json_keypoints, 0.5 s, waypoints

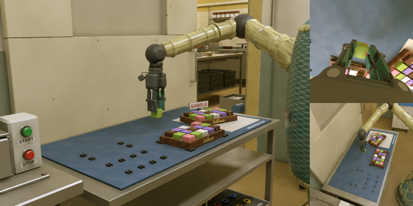R 654 -424 121, 1 0 -100, -56 -83 0, 36. Camera 444 1023 427, 14 -97 -19, -99 -14 -2
{"arm": {"points": [653.5, -423.7, 241.0, 670.1, -400.9, 121.1, 638.7, -447.2, 121.0]}}

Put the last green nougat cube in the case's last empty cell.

{"arm": {"points": [526.4, -383.4, 237.3, 541.5, -361.4, 117.1, 510.8, -407.2, 117.5]}}
